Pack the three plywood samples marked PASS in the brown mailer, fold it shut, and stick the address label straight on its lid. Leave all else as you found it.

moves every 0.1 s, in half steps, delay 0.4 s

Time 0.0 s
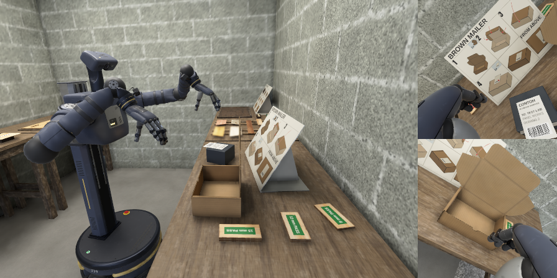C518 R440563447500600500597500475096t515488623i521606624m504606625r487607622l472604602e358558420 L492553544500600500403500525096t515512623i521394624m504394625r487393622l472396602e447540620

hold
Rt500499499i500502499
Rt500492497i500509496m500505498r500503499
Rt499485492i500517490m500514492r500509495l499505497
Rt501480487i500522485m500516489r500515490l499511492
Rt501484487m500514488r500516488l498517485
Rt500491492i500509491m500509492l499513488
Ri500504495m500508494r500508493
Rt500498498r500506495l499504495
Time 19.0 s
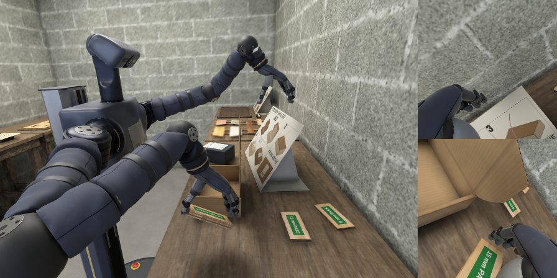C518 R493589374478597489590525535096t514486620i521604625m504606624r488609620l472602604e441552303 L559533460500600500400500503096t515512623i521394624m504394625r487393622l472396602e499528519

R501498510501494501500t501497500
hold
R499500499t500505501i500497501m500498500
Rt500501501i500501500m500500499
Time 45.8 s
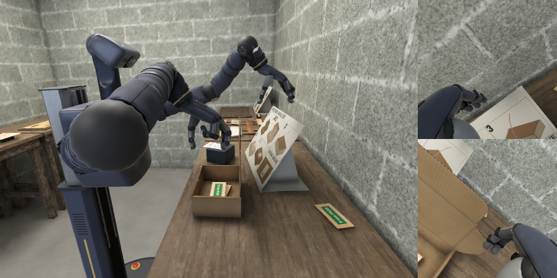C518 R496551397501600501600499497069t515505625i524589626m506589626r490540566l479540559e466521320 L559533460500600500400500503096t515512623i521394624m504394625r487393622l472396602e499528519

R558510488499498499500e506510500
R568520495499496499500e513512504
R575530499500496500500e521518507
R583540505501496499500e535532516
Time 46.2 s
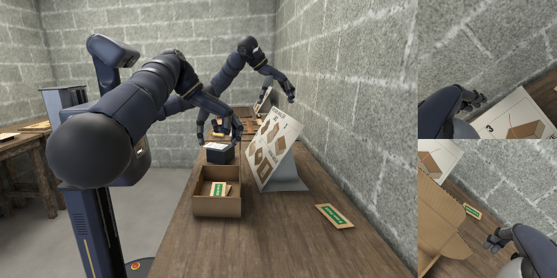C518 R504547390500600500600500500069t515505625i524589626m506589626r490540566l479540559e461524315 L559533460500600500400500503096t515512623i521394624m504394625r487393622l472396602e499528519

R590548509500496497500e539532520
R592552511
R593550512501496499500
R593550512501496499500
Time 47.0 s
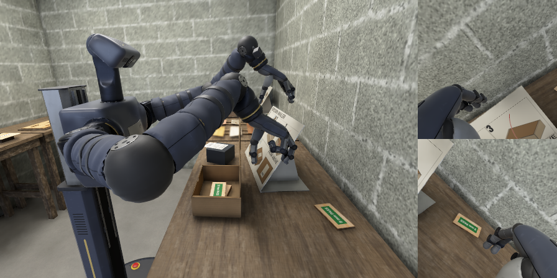C518 R540563391499600500600501506069t515505625i524589626m506589626r490540566l479540559e473533321 L559533460500600500400500503096t515512623i521394624m504394625r487393622l472396602e499528519

R592550514500496497500
R593550512500496497500
R593552512
R585548512500498497500
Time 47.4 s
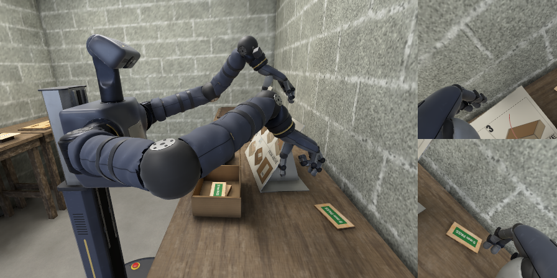C518 R561574393499600500600501508069t515505625i524589626m506589626r490540566l479540559e482538330 L559533460500600500400500503096t515512623i521394624m504394625r487393622l472396602e499529519

R573540512500496497500e533518565
R556528509e526508555
R535518507
R518510504
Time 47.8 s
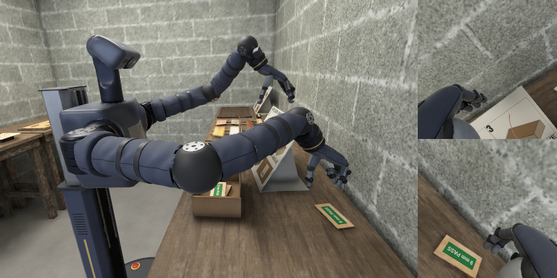C518 R581586396499600500599501511069t515505625i524589626m506589626r490540566l479540559e491544343 L559533460500600500400500503096t515512623i521394624m504394625r487393622l472396602e499529519

hold
hold
hold
R500508500
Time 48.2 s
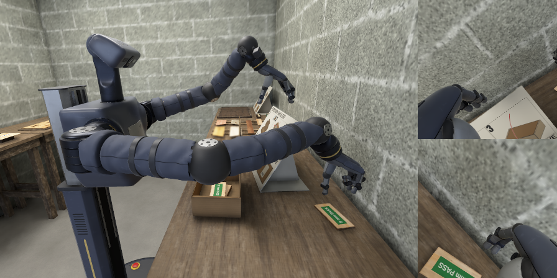C518 R592592397500600500599500513069t515505625i524589626m506589626r490540566l479540559e497547356 L559533461500600500400500503096t515512623i521394624m504394625r487393622l472396602e499528519

R500522500
R500544500
R500560500
R500564500
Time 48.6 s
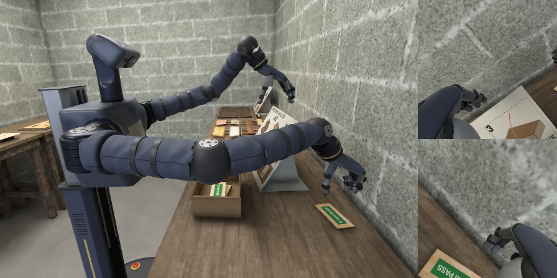C518 R592592397500600500599500513069t515505625i524589626m506589626r490540566l479540559e497547356 L559533460500600500400500503096t515512623i521394624m504394625r487393622l472396602e499528519

R501562501
R501554501
R500544500t500504500i500497500m500496500
R499532499t500512500i500489500m500488500
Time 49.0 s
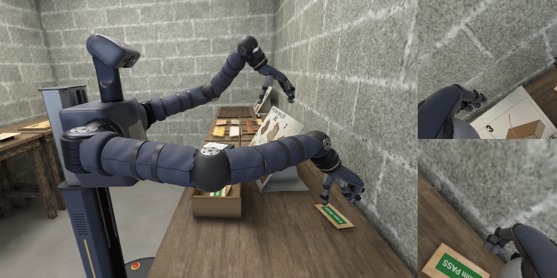C518 R593603397500600500599500513069t515505625i524589626m506589626r490540566l479540559e497552357 L559533460500600500400500503096t515512623i521394624m504394625r487393622l472396602e499528519

R499522499i500489500m500488500
R500510500t500510500i500490500m500493500
Rt500503500i499501500m500500499r500500499
Rt500509499i499499499m500497499r500500497l500500498
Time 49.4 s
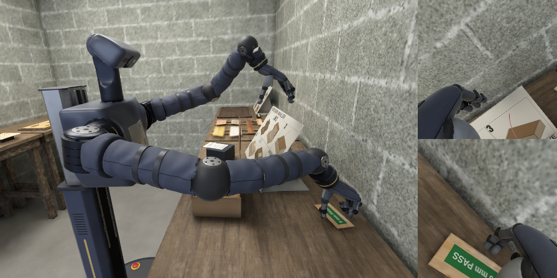C518 R593614397500600500599500513065t515507625i524587626m506587626r490540566l479540559e497558358 L559533460500600500400500503096t515512623i521394624m504394625r487393622l472396602e499528519

Rt501514498i499496499m500495498
Rm500494499r500500497l501500497
Rt501515498i500492499m500491498r500500497
Rm500491499r500500497l501501498
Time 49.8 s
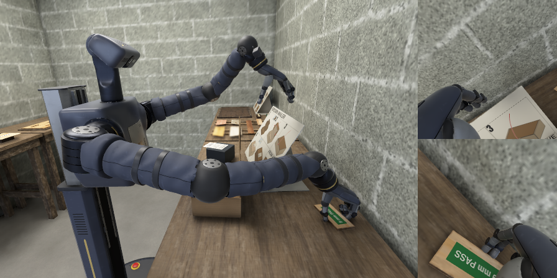C518 R593615397501600500599499513053t515512625i524580626m506580626r490540566l479540559e496560358 L559533460500600500400500503096t515512623i521394624m504394625r487393622l472396602e499528519

Rr500500497l500500498
R500500500r500500497l500500498
R500484500
R499464499r500501498l500501498e503476492
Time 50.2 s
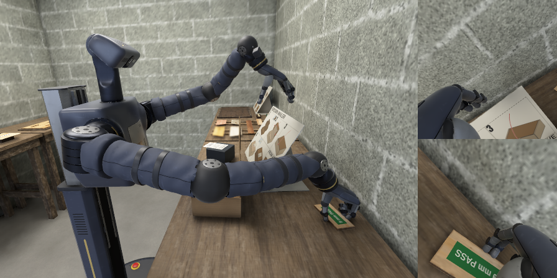C518 R593616397500600500599500513051t515514624i524580625m507580625r490540562l479540556e496560359 L559533460500600500400500503096t515512623i521394624m504394625r487393622l472396602e499528519

R492438491e496464476
R480422480e493460462
R469416466500502500500r500501499l500501499
R461418454
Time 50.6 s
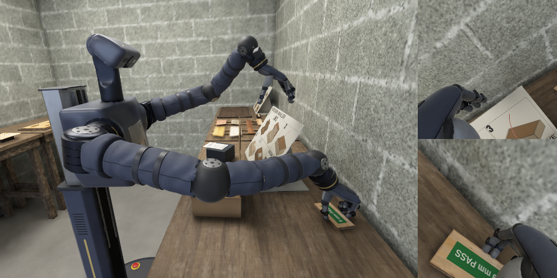C518 R593613397500600500599500513051t515514624i524580625m507580625r490540559l479540553e496559358 L559533460500600500400500503096t515512623i521394624m504394625r487393622l472396602e499528519

R458418449501504501500
R457420450r499501499l500500499
R457420450499502501500
R455418451499504501500e464458452
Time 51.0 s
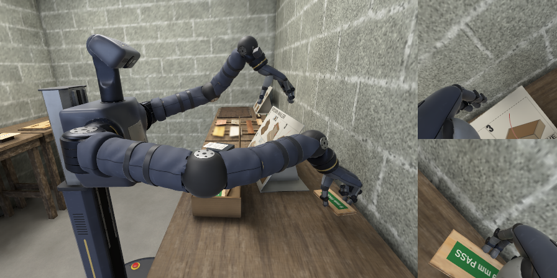C518 R588597392501600500599499512051t515514624i524580625m507580625r490541557l478542552e494551350 L559533461500600500400500503096t515512623i521394624m504394625r487393622l472396602e499529519

R455420454501504501500
R452424457
R448430464500502503500
R444434471499504501500
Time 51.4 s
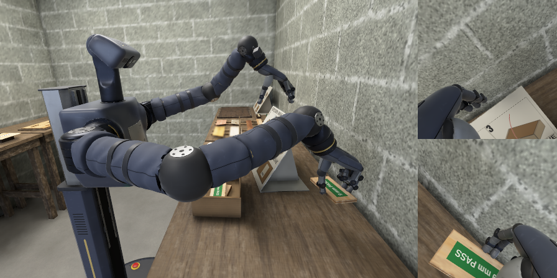C518 R578579380501600500600499509051t515514624i524580625m507580625r490542556l478542551e487544336 L559533460500600500400500503096t515512623i521394624m504394625r487393622l472396602e499528519

R441438480500504500500
R435446485
R431452492500504503500
R428456501e465478476
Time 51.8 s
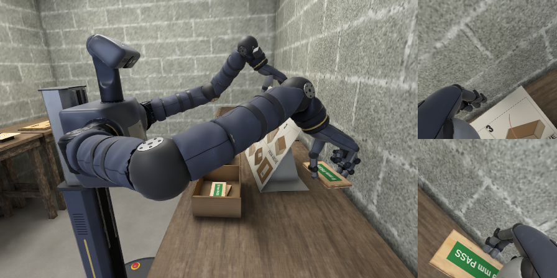C518 R568565372500600500600500507051t515514624i524580625m507580625r490542556l478542551e479536327 L559533460500600500400500503096t515512623i521394624m504394625r487393622l472396602e499528519

R422462509500502500500
R418466516500504500500
R413472523500504503500
R411478529500504503500
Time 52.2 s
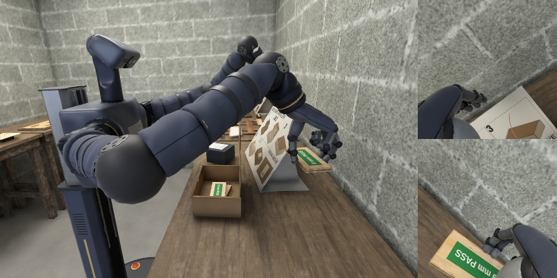C518 R554552369501600500600499504051t515514624i524580625m507580625r490542556l478542551e471533320 L559533460500600500400500503096t515512623i521394624m504394625r487393622l472396602e499528519

R412486536
R415492541501502501500e483484494
R420500544501504501500e490482498
R427506546e500486503
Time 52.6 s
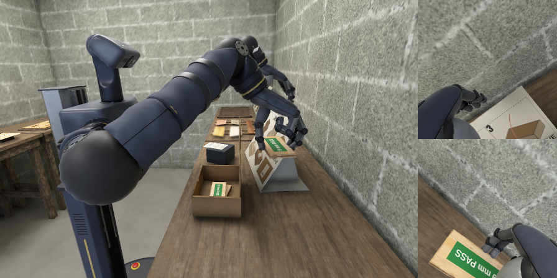C518 R533544373501600500600499501051t515514624i524580625m507580625r490542556l478542551e463530315 L559533460500600500400500503096t515512623i521394624m504394625r487393622l472396602e499528519

R439514549500502503500e513486513
R447524552500504503500e518482519
R457532556
R464538558500502500500
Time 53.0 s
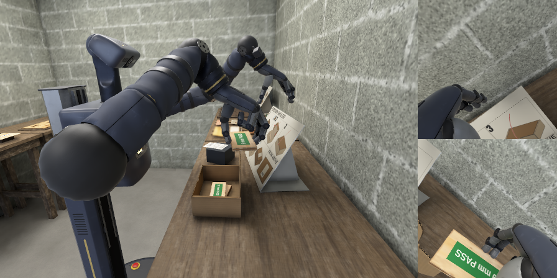C518 R515543382501600500600499498051t515514624i524580625m507580625r490542556l478542551e459527313 L559533460500600500400500503096t515512623i521394624m504394625r487393622l472396602e499528519

R471546559500504500500
R481554561
R489562564500502503500
R496568565501504501500
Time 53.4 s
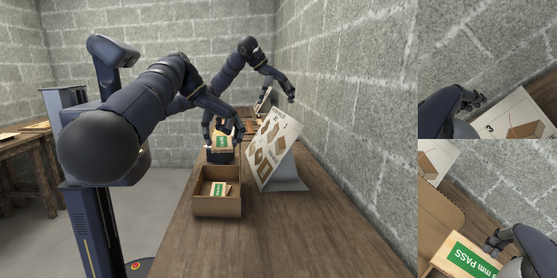C518 R504549393501600500600499496051t515514624i524580625m507580625r490542556l478542551e463523317 L559533460500600500400500503096t515512623i521394624m504394625r487393622l472396602e499528519

R502574568
R503576569500502500500
R505576568500504500500e557520578
R504574567e550524580
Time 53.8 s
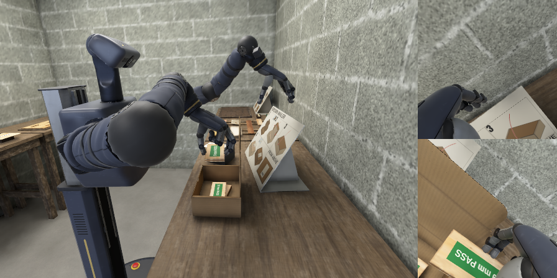C518 R500562407500600500600500493051t515514624i524580625m507580625r490542556l478542551e474522326 L559533460500600500400500503096t515512623i521394624m504394625r487393622l472396602e499528519

R504568561500502500500e543530573
R504558550500502500500e532528561
R502540534501502499500
R500522520
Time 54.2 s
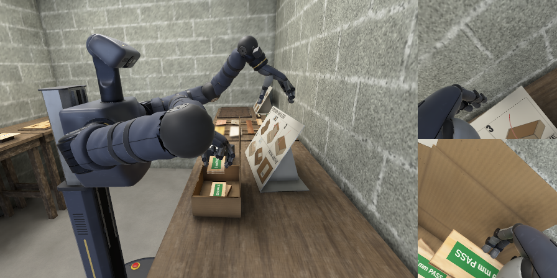C518 R501579422500600500600500491051t515514624i524580625m507580625r490542556l478542551e488526343 L559533460500600500400500503096t515512623i521394624m504394625r487393622l472396602e499528519

R499510507
hold
R500498500
hold
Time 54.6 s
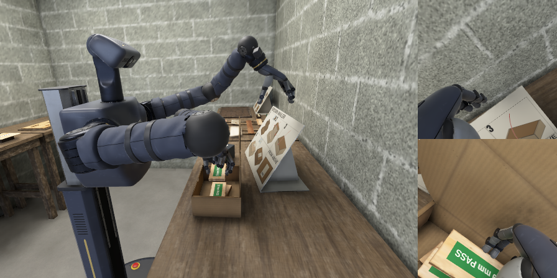C518 R502590432500600500599500489051t515514624i524580625m507580625r490542556l478542551e495532356 L559533461500600500400500503096t515512623i521394624m504394625r487393622l472396602e499528519

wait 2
R500508500t502515498i499493500m499491498r500501500
R500518500
R500534500
R497548500
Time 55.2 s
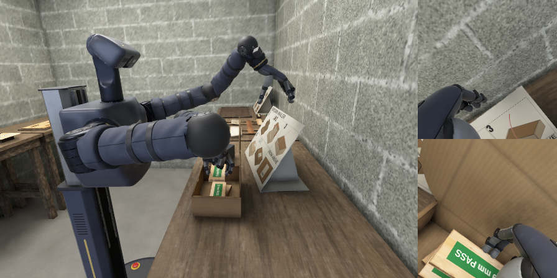C518 R502591433500600500599500489051t515514624i524580625m507580625r490542556l478542551e496533357 L559533460500600500400500503096t515512623i521394624m504394625r487393622l472396602e499528519

R497548500
R499542499
R500534500
R499528501t500512499i500494500m500494499
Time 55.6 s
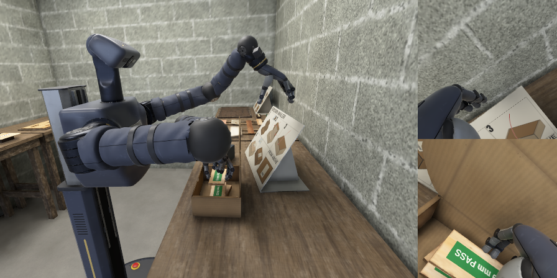C518 R502597433500600500599500489051t517514624i524580626m506580625r490543556l478542551e497536358 L559533460500600500400500503096t515512623i521394624m504394625r487393622l472396602e499528519

R500520500t500504500i500498500m500498500e501506501
R500512500t500499500i500501500m500501500
R500506500t500498500i500502500m500502500
Rt500497500i500503500m500503500
